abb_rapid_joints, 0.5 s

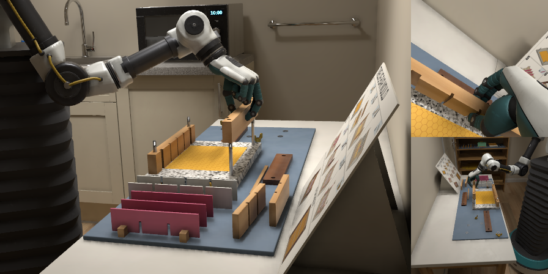R joints 20 3 93 -17 -80 30, 533 -304 139, 1 -1 -100, 85 -53 2, 14, tips 15 29 124, 23 58 125, 6 59 125, -10 43 56, -22 42 50. Torso joints 454. Base. Camera 165 -1451 387, 23 94 -24, 97 -24 -4
MoveAbsJ [19.8,2.9,92.8,-16.8,-79.9,30.0], vmax, fine, tool0;
g_MoveTo 14.5;
Set_thumb [14.9,28.7,124.2];
Set_index [23.2,57.7,124.9];
Set_middle [6.3,58.6,125.4];
Set_ring [-9.8,43.2,55.5];
Set_little [-21.9,41.7,50.4];
Set_torso [453.9];
Set_base [0.0,0.0,0.0];

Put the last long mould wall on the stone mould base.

MoveAbsJ [19.4,2.8,92.0,-16.8,-78.6,30.1], vmax, fine, tool0;
g_MoveTo 0.4;
Set_thumb [18.0,48.9,118.0];
Set_index [21.4,47.3,120.9];
Set_middle [5.4,49.6,121.4];
Set_ring [-9.9,43.4,55.2];
Set_little [-21.2,40.9,50.9];
